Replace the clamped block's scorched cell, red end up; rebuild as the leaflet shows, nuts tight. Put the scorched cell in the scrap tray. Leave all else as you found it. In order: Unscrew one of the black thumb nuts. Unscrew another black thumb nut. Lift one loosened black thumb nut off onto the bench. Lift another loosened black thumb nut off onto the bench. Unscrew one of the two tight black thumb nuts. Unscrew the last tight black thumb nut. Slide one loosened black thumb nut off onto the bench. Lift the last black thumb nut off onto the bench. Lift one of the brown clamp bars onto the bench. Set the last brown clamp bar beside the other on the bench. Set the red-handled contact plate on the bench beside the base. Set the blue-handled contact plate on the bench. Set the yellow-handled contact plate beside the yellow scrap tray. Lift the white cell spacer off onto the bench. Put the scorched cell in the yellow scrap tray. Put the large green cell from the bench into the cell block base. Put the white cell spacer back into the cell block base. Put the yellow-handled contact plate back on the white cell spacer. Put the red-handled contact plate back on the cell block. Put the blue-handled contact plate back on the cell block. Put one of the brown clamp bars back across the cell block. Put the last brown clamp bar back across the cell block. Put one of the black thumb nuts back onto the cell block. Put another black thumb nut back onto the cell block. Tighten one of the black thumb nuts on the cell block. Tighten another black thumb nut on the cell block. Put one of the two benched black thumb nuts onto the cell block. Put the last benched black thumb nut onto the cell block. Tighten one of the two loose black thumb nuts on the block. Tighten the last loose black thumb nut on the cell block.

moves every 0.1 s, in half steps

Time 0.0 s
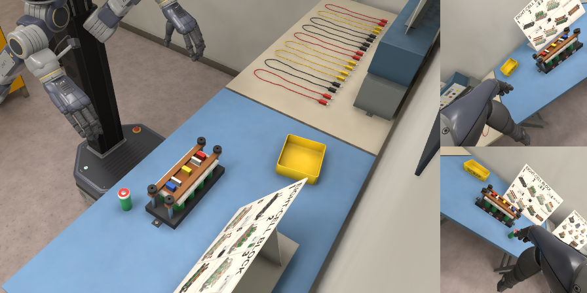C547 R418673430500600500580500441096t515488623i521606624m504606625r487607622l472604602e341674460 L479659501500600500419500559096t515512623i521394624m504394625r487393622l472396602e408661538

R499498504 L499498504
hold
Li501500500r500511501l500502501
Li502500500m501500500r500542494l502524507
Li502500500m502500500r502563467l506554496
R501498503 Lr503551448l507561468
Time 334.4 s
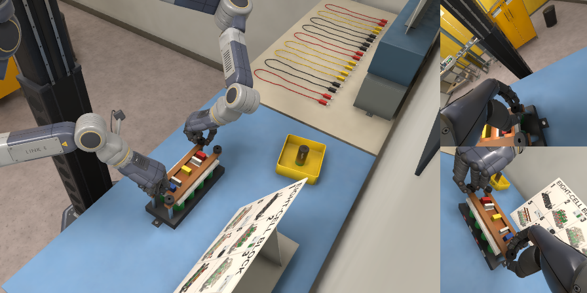C547 R468694391500600500598500481017t514530624i525562625m506561625r490543556l478542551e368654369 L498694436500600500590500455018t515471624i524437626m506439625r490457556l478458551e517622494

R500498504497606501500 L500500504500606500500
R500500504499592502500 L501500503500592500500e488478434
R498500506499552502500 L499498502500548500500
hold
hold
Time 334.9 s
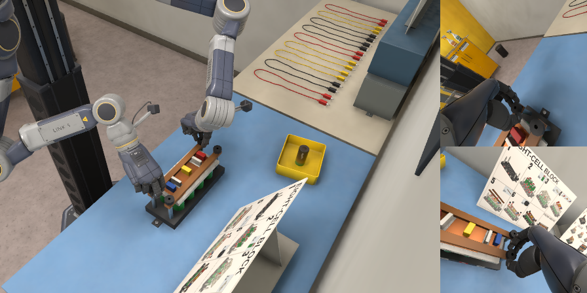C547 R468694391501600500568499426017t514529624i524561625m506561625r490543556l478542551e377669390 L498694437500600500547500412018t515471624i524437626m506439625r490457556l478458551e515617481

L499498502501500498500
hold
Rt503509498i499496499m500497499 Lt500495499i499504499m500501500
R498500506499498502500t500502500i500499500m500499500 Lt500499500i500501500m500501500
R498500506499496502500t500499500i500501500m500501500 L501500503500496500500t500501500i500499500m500499500
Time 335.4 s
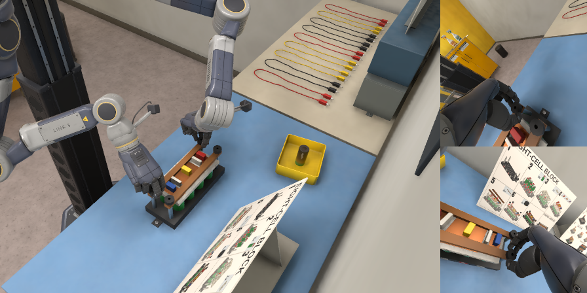C547 R468694391501600500568499426018t514528624i524562626m506561625r490543556l478542551e377669390 L498694437500600500547500412019t515471624i524437626m506438626r490457556l478458551e515617481

R498500506499492502500t500498500i500502500m500503500 L501500503500492500500t500502500i500498500m500497500
R498500506499472502500t500497500i500504500m500504500 L499498502500474500500t500504500i500496500m500496500
R497500503499434502500t501495500i500507500m500507500r500499501l500499501 L499498502498436499500t500505500i500493500m500493500r500501502l500501501e508516541
R496500500499406502500t501497500m500506500r500500503 L499500504498406499500t500503500i500495500
R498498499501396503500m500504500r500499504l501498505 L497500503499398502500r500500505l501502505e509524580
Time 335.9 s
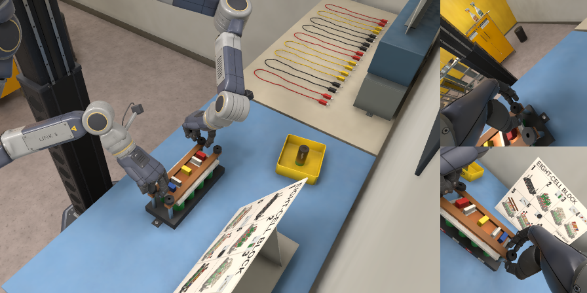C547 R468693391500600499593499463030t514524624i524569626m506569626r490542557l478541552e370659375 L498694437501600500581499441031t515477624i524430626m506431625r490458557l478459552e516621490

R501498498501398503500i499501500r500499503l501499503 L497498501499400502500i500500499r500501504l501501504
R501496498502406501500r500497504l500499503 L499498502500406500500r500501507e499520587
R500498500503412499500m501499500r500498504l500499505 L499498504498412499500l501501503
R500498500501416498500e543414441 L497498503498416499500r500501504e487518585
R499500502501418498500r500500502 L497498503500418500500r500500502l500501502
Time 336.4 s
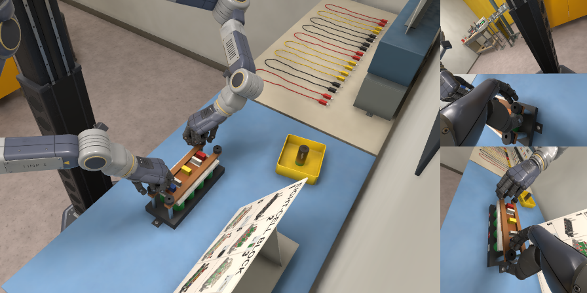C547 R468693391499600499587501549031t514523624i523570626m506570626r490540564l478539558e375630350 L498694436501600500597499525032t515477624i524430625m506430626r490460565l479461557e516626513

R499500504500418500500r500500502 L497500503500418500500r500500501l500500502e479512580
R497500503500414500500r500500502 L497498501498416499500
R497500503502412501500 L497498501498414499500e475502572
R497500501502412501500 L497498501500412500500
R498500499500414500500 L500498500500414500500
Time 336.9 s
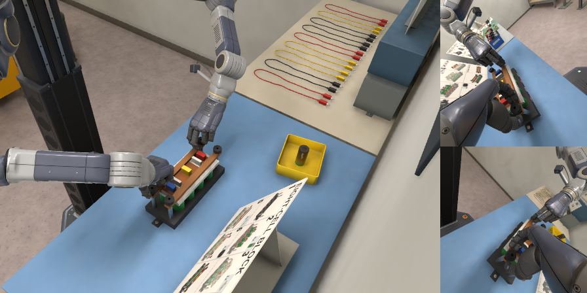C547 R468694391500600499533501595031t514523624i523570626m507569626r490540566l478539559e392627347 L498694437501600501556499583032t515477624i524430625m506430626r490460566l479461559e509627533

R498500499500418500500e585488506 L500498500500418500500e461534541
R500500500500420500500 L499498502500420500500
R499498502500418500500e586480515 L499498502498418499500e437580519
R497500501500416500500 L499498502499416497500
R498500499498410499500e584478527 L499500504501408498500
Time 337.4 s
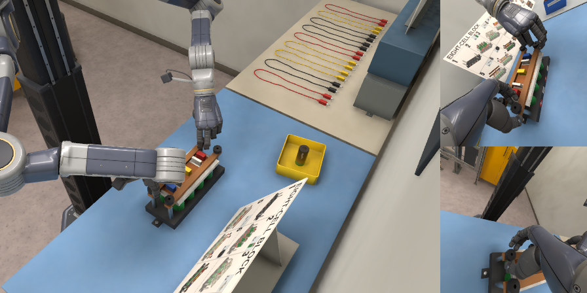C547 R468694391500600500448500586031t514523624i523570626m507569626r490540566l478539559e414624351 L498693437500600500473500596032t515477624i524430625m506430626r490460566l479461559e494644540

R497500501498400499500 L496504505501398498500
R498500499498394499500e580472536 L497504503501392498500
R497500501500394500500 L500502500503392499500
R498500499499426502500 L497502501502424501500
R498500499499470502500 L492504504504468501500
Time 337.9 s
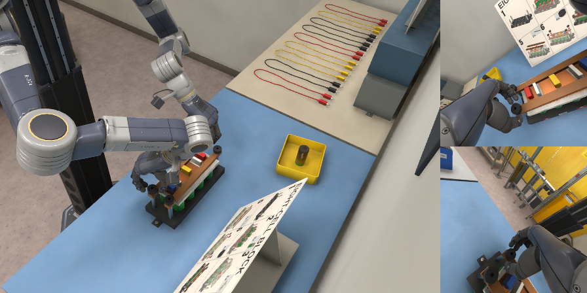C547 R468694391500600500401500513031t514523624i523570626m507569626r490540566l478539560e432618359 L498693436500600498408500539032t515477624i524430625m506430626r490460566l479461559e470668522

L496504505
L497504503503500499500
hold
Rt501502500i500498500m500498500 Lt500498500i500501500m500502500
Rt501505500i500494500m500494500 Lt500495500i500504500m500505500
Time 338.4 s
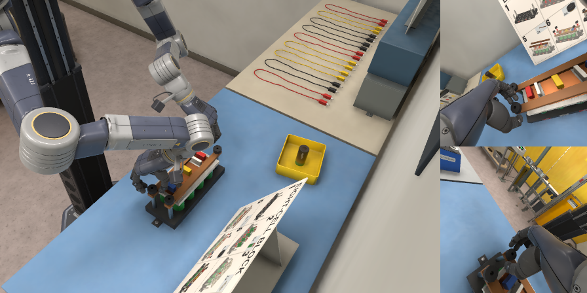C547 R468694391500600500401500511030t515524624i523570626m507569626r490540566l478539560e433618359 L498694437500600500407500535031t515476624i524430625m506430626r490460566l479461559e469668521

R497500503501500498500 Lt500495500m500505500
Rt500504500i500494500m500494500 L497498501500502500500t500495500i500504500m500506500
Rt500504500i500494500m500494500 Lt500496500i500504500m500506500
R499498502500502500500t500499500i500499500m500494500 Lt500496500i500504500m500506500
Rt500505499i500496499m499497499 Lt500501500i500502500m500500499
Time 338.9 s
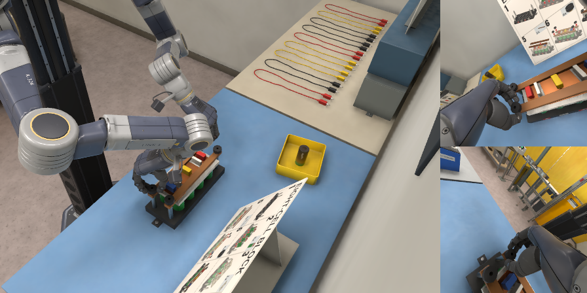C547 R467694391500600500401500511020t515528625i524563626m507562626r490540566l478539560e432618359 L498694437500600500407500536020t515471625i524435625m506437626r490460566l479461559e470668521

R500500500500502500500t501513496i499493497m499494496r500501498l501501498e504494501 L497500503500502500500t501493498i499502499m500504498
R500500500500504500500t502521493i498489496m499491495r500500497 L496500505500504500500t501485495i498506498m500508496r500500497l500499498
R499498502500536500500t502521493i498488496m500491495r500500497l501501497 L497498503500534500500t502480493i498509497m500511495l501500497
R497498501500582500500i498487496m500490495r500500497e454520474 L499498502500576500500t501486496i499508498m500509497r500500497l501499497
R497498501501606498500r500500497l500500498 L499498502500600500500r500500497l501499498
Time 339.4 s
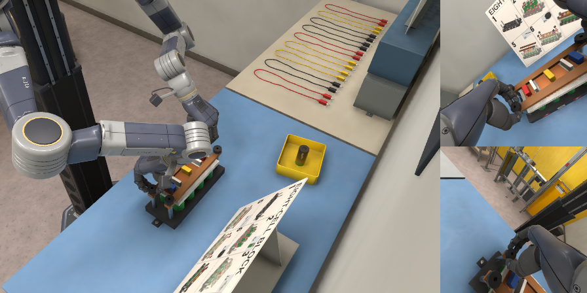C547 R468694391500600500409500541016t514530624i524562625m507561625r490540562l479540556e428619356 L498694437500600500421500561017t516469624i524436625m506438625r490460563l479461557e477662530

R497496501501610498500i498488496m499490496r500500497l500500498e418526463 L500496500502604501500t500484495i499508498m499508497r500500497l501500498
R497496501500606500500r500500497l500500498 L499496497501598503500t500482494i498510497m499510496r500500497l500500498
R497496501502598501500e414520474 L499496497499592502500t500481493m499511495r500500497l500500498
R497496501503590499500t504521493r500501497l500501498 L498496499497586501500l500500498
R497496503501586498500 L498496499497580501500m500510496r500499497l500499498
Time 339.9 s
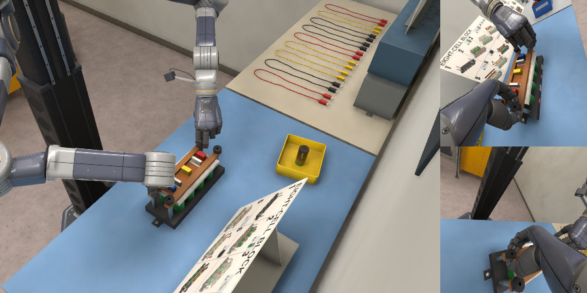C547 R468694391500600500482500598016t514530624i524562625m506560625r490540559l479540554e404626348 L498694437501600501500499600017t516468624i524436625m505439625r490460559l479460553e502634540

R497496503500586500500e415514492 L496496499499578502500i499510497e547446466
R496496505500586500500t504521493m500491496r500501499l500501498 L496496500499582502500
R498496506500588500500e421504500 L493496502497586501500r499499499l500499499
R498496506500588500500 L493496502497584501500
R498496506500588500500t505521493r499501499e439508509 L495498502499582502500t499483495i498508498m501509496r500499499
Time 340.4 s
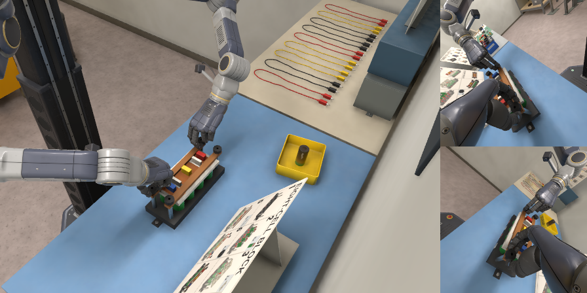C547 R468694391500600499561501579016t514529624i524562625m507560625r490542557l478542551e382628348 L498694437501600500570499572016t515469624i524437625m505439625r490458557l478459551e511627528

R499494504501584498500e445530522 L495498502500580500500t500481493i498509497m500510495r500498499
R499494504501582498500e453550534 L495496502500578500500
R499494504500582500500 L497496503502578501500t501480493m500509496
R498496506500584500500 L497498503502580501500e516478412
R498496506498588499500e485606592 L497498503500584500500
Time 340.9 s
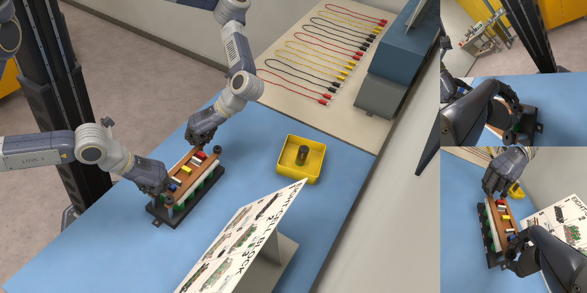C547 R468694390500600501599500511016t514529624i524562625m507560625r490542556l478542551e369643359 L498694436500600500600500505017t515470624i524437625m506439625r490457556l478458551e517624507

R497496507498596499500 L497498503501590498500
R497498507498602499500 L497498503501596498500
R497498507498578499500 L499498504500572500500
R499500508499538502500 L498498506500534500500e498490465
Rt508521493r500501500 L498498506501512498500
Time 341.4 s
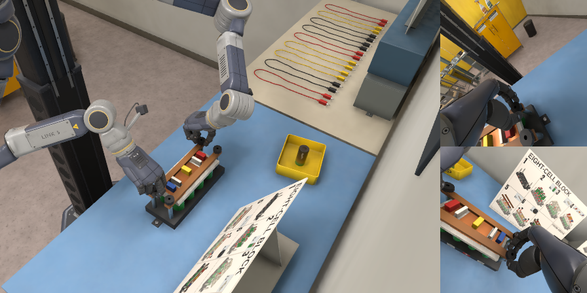C547 R468694391501600501582499443016t512530624i524561625m507561625r490542556l478542551e372664383 L498694436500600500581500442017t517470624i524437625m506440625r490457556l478458551e516620490

Lt497479493
R497500507497500501500
hold
Rt510521493
Rt509519494i498490497m499491496 Lt497481494i499507498m500507497
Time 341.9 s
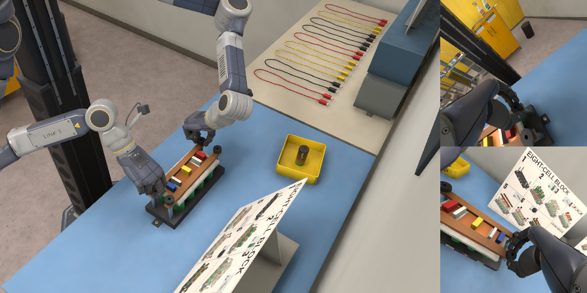C547 R468694391501600500581499442016t512530624i524561625m507561625r490543556l478542551e373664383 L498694436500600500580500441017t517470624i524437625m506440625r490457556l478458551e516620489

Rt504509498i499496499m500496498 Lt498492498i500503499m500503499
Rt499500500i500501500m500501500 Lt500501500i500499500m500499500
Rt499498500i500501500m500502500 Lt500502500i500498500m500498500
Rt500497500i500503500m500503500 Lt500502500i500497500m500497500
Rt501496500i500504500m500503500 Lt500503500i500496500m500496500
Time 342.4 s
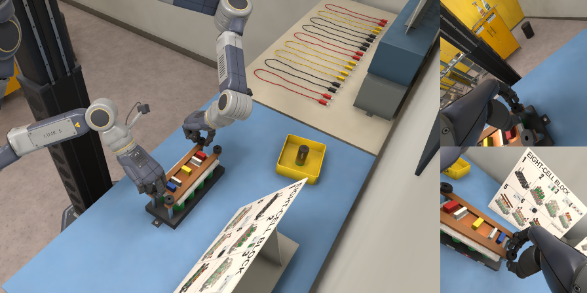C547 R468694391501600500581499442021t511527624i524563626m506564626r490543556l478542551e373665383 L498694437500600500580500441022t517473625i524435625m506437625r490457556l478458551e517620489

Rt502495500i500506500m500507500r500499502l500499501 Lt499504500i500496500m500492500r500501502l500501501
R497500501t502497500m500507499r500500504l501498505 Lm500494500r500502506l500501503
Rt502499500m500504499r500499504l500499504 Lt499501500r500501504l500501503
Rr500497505l501498504 Lt499500500r500502506l501501506
Rm500499500r500497504l501498503 Lr500501505l500500503
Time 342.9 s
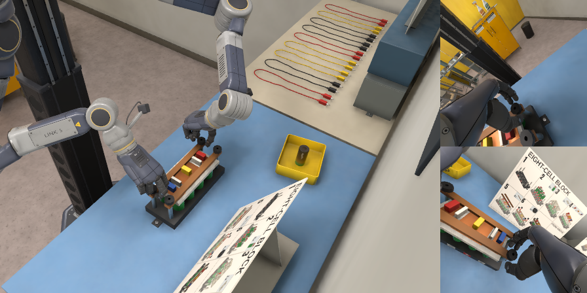C547 R468694391501600500582499442032t514523624i524569626m506571625r490541561l478540555e373665383 L498694437500600500581500441031t516476625i524431625m506430625r490459561l478460555e516620489

Rt501500500r500499504l501499503 Ll500500503
Rr500500502 Lr500500502l500500502
R499496502r500500502 L499496502r500500501
R499490502r500500502l500500501 L499490502
R497486501l500500501 L499484502i500499501l501501501
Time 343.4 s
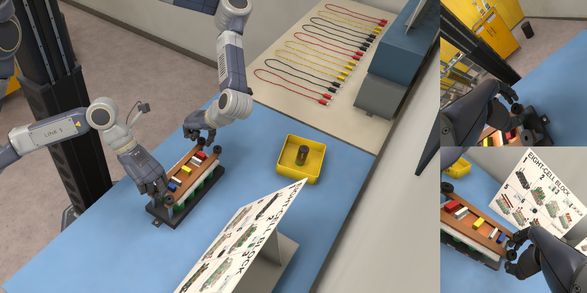C547 R468693391501600500582499442031t515523624i524569626m506570625r490540565l479539558e374665383 L498693437500600500580500441031t516476625i524431625m506430625r490460566l478460559e517620489

R497482501l500500501 L497482501
R497472501 L497472501500498500500
R496460500500498500500 L499460504
R488442498500488500500 L499442515500490500500e511474523
R477424493500476500500 L499424525500478500500e515464546
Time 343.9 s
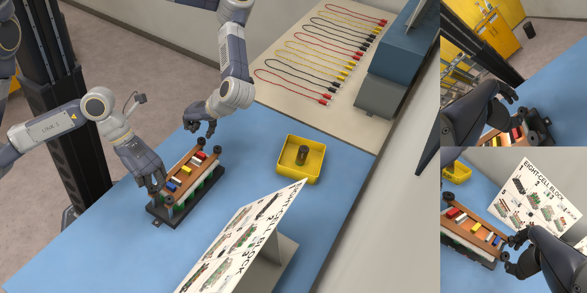C547 R467683391501600500584499445031t515523624i524569626m506570625r490540566l478539559e376665383 L498684438500600500583500444032t516476625i524430626m506430625r490460566l479461559e518616493

R457426484500458500500 L498426546500456500500e513470584
R434442475500436500500 L496440567500434500500e504484627
R421458472500422500500e388438473 L497458582500422500500e487496649
R416480473500418500500e388436497 L498478587500420500500e468504655
R419494470500418500500e404436500 L498494587499420502500e448508651
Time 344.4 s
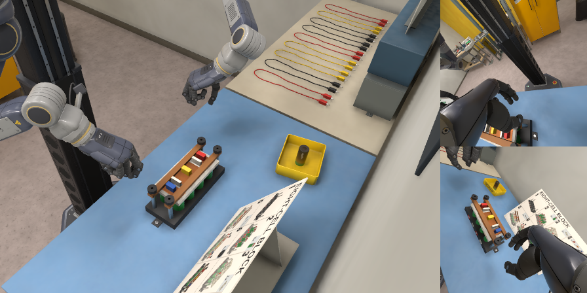C547 R450670384500600499600500503031t515523624i524569626m506570625r490540566l478539559e354651375 L498670456501600500600499501031t516476625i524430626m506430625r490460566l479461559e517611527

R425502468502424501500 L500502581499422502500e430510641
R432504470502432501500 L501506573499430502500e423506621
R451508477503448499500 L499508553500448500500
R467510486503466499500 L498508533500468500500
R482508491500484500500 L499506515502486501500
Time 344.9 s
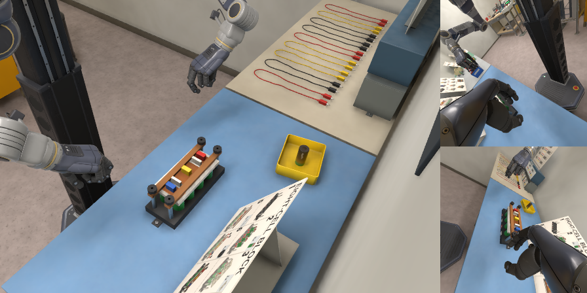C547 R434671378501600500583499555031t515523624i524569626m506570625r490540566l478539559e342641375 L498671472500600500584500554031t516476625i524430626m506430625r490460566l479461559e499613556

L500502504502496501500
L499500502
hold
hold
hold
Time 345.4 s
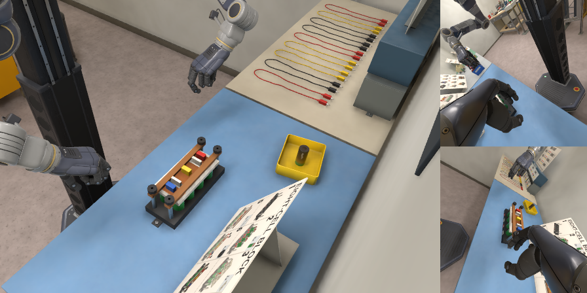C547 R434671378501600500582499557031t515523624i524569626m506570625r490540566l478539559e341641376 L498671473500600501583500556031t516476625i524430626m506430625r490460566l479461559e498613556

hold
hold
hold
hold
hold
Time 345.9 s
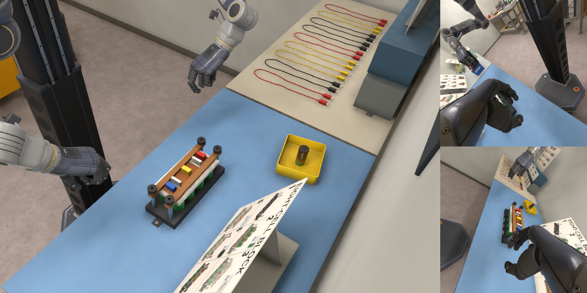C547 R434671378501600500582499557031t515523624i524569626m506570625r490540566l478539559e342641375 L498671473500600501583500555031t516476625i524430626m506430625r490460566l479461559e498613556

hold
hold
hold
hold
hold
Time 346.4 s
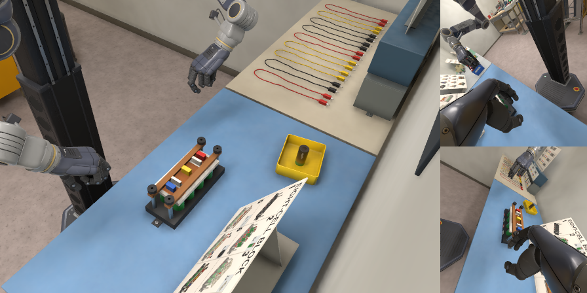C547 R434671378501600500582499557031t515523624i524569626m506570625r490540566l478539559e341641375 L498671473500600501583500555031t516476625i524430626m506430625r490460566l479461559e498613556

done
